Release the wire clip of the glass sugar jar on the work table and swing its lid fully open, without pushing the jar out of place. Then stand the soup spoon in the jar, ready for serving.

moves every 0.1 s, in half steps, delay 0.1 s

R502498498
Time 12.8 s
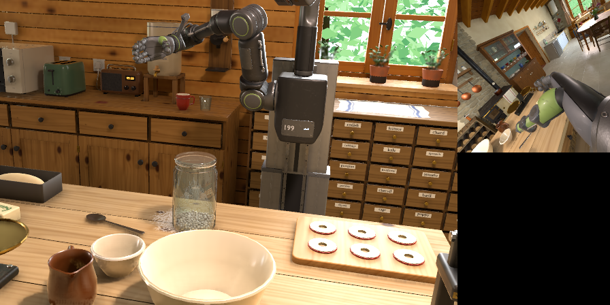C518 R442538624508522403400503492083t516498613i525600610m507602614r489602610l471598591e518513619

Ri499500500m500499500
Ri497500500m499483499r499492502l500498501
Ri495500500m499459487r498467499l501481506
Ri494500499m500453466r499447479l502457498
Ri495500499m500470463r500456457l503451476
Rm501488471r501480457l503468463
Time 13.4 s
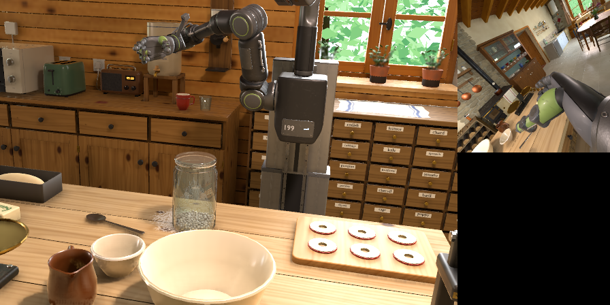C518 R442538624508522403400503492062t516498613i518600609m506552585r487548590l473554588e518513619

Rm501497489l501490472
Rm500499495r501501491l500501488
Rm500500497r500500497l500500495
R501500492500498502500t500504500i499494502l500500497
R498500469495494507500t500505500m500500499
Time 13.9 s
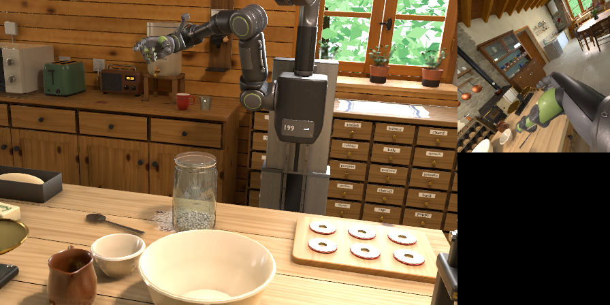C518 R442538623509522403400502492059t516499613i517599609m506550571r488546564l474544559e518513619

R494500443488490514500t500508499i500493501
R492502416481484520500t500509495i501491494
R492502400479482523500t501511488i502488487
R493506392476482525500t502512486i502491488
R497508391472484524500t502510489i502493493
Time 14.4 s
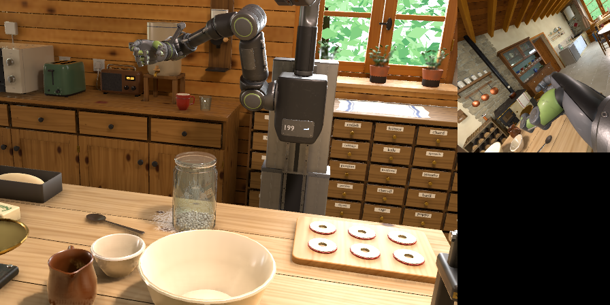C518 R440538603519509402403484480034t517515603i519581600m506550571r488546564l474544558e518513618

R505510392469486522500i501498498e479514475
R511514392465492519500t500502498i500497500e481518463
R517522389464498515500t500501499i500499500e484516468
R523528392462502511500t500503499i500497499m500500499r500500499e486510482
R532536399465508505500t500502500i500499500m501500500r500501500
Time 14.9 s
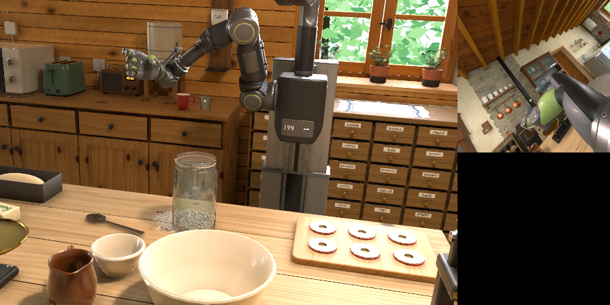C518 R442541579526487404409465481027t519521598i519578598m506550571r488546564l474544558e515516613

R539544407465514501500t500501500i500501500m500500501
R546552414469520494500i500501500m500500501
R551560422473524488500
R558568435482528481500r500499500
R562570448491530479500
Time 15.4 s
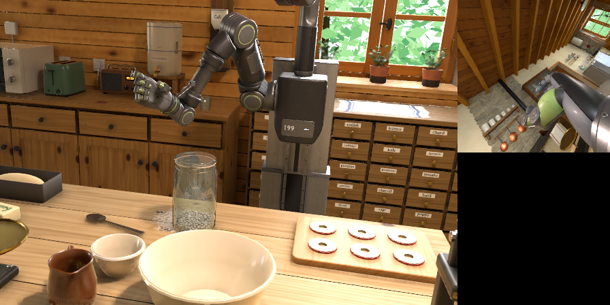C518 R452554557510460409406466505025t519523597i520578597m506550571r488547564l474544558e510519609

R566570461497530475500
R567568469504530474500e495516477
R570570477510528475500
R573568486514524476500
R574566494518522474500
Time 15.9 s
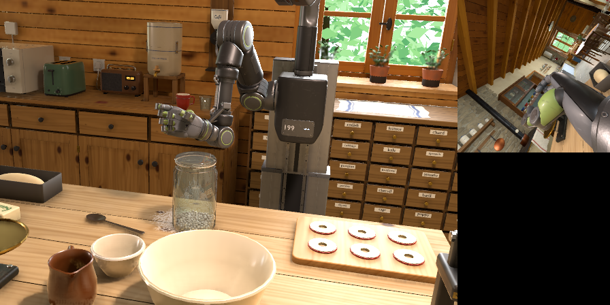C518 R467572549477463410406485530025t519523597i520578597m506550571r488546564l474544558e508523604

R572562502524520475500e519508482
R576558509526518475500e549500479
R577554513528516476500e551498481
R578550517529512478500e540496489
R574546520531510478500e533494497
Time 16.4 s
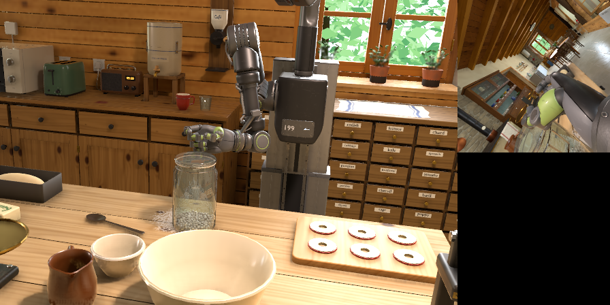C518 R487589551456493411411498545025t519523597i520578597m506550571r488546564l474544558e516525598

R566544519533508478500e520496499
R556546516529508480500e507506493
R538554505520506489500
R521560497509502495500
R504558488502500498500
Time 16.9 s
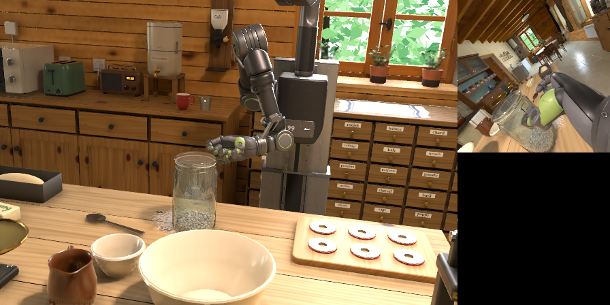C518 R499603554451517415413499550025t519523597i520578597m506550571r488546564l474544558e519529593

R498546488
R497524494
hold
hold
hold
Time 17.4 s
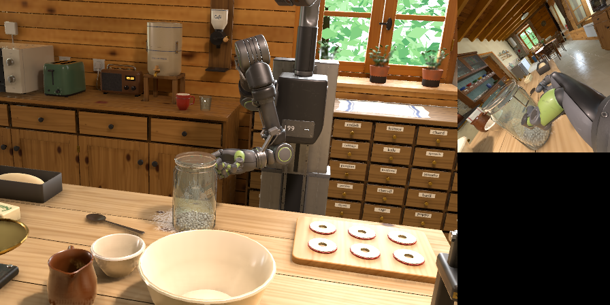C518 R498609552451517414413500550025t519523597i520578597m506550571r488546564l474544558e521534589

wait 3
R502498500
hold
hold
R490504486500502500500t500501500
R478508473t500503499i500497500m500500498r500500499l500500499
R472510468500504500500t500502500i500498500m500500499r500501500l501500500
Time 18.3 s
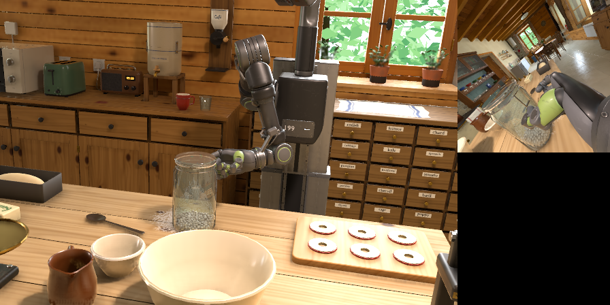C518 R497610550451517415413500550025t519523597i520578597m506550571r488546564l474544558e520534589

R478506471t500502500i500498500
R485504478t500500501i500501500m500500501l500500501
R490502482i500501500
R495502491t500499500
Rr500499500
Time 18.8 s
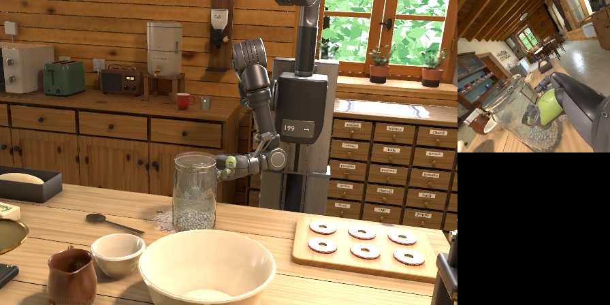C518 R492611544449517415414500551022t519525598i520576597m506550571r488547564l474544558e519536588

hold
R502498500t500503500i500497500
Rt500505500i501495500
hold
Ri501495500
Rt500502500i500495500
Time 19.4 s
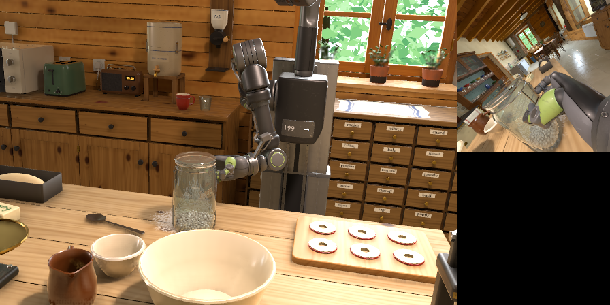C518 R492611544450517415414500551016t519528598i521572597m506550571r488546564l474544558e519536587

Ri499500500
Rt500502500i500501500
Rt500503500
Rt500504500
hold
Rt500499499i500499500
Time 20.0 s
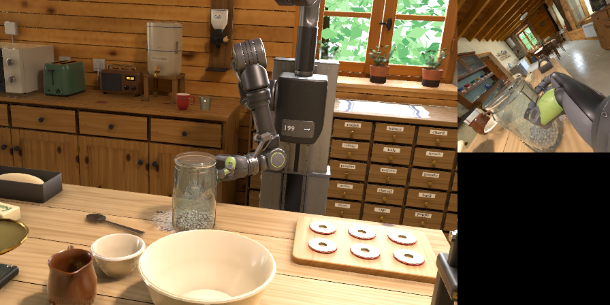C518 R492611544450517415414500551012t519532598i520571598m506550571r488546564l474544558e519536587

Rt500501498i500496499m500500499r500500499l500500499
Rt501504497i501494498m500499497r500500497l500500498
Ri501494498l501500498
Rt501505498i501494498m500500497l501500498
Rt500505498m500500497r500500498l501500498
Rr500500498
R502498500m500500497r500500498l500500498
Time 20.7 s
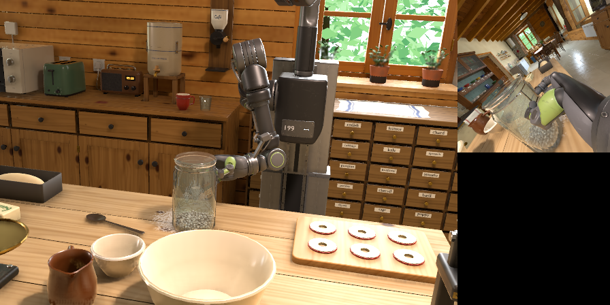C518 R492611544450517415414500551009t519534597i521569597m506550566r488546560l475544555e519536587

Rt501505498r500500498l500500498
Rm500500498r500500498
R502498500506500497500m500500498r500500498l500500498
R504498501515500492500
R504498503524500485500
R503496505529500484500m500501498r500501499
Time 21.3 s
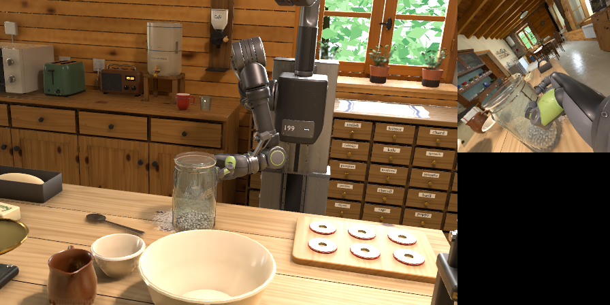C518 R492612544450525417414500551009t519534597i521569597m506550563r488546557l475544552e516533590

R505496507531500482500
R507496509531500482500
R507494509531500482500
R507494509531500482500
R507492509529500482500
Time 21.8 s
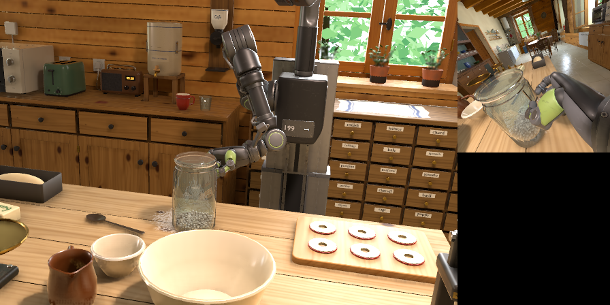C518 R493612546456550426414500551010t519533597i521569597m506551561r488547556l475544552e510528597

R509490509529500482500
R509488509529498482500
R509486509531498482500
R509484511531500482500
R509482511530500484500
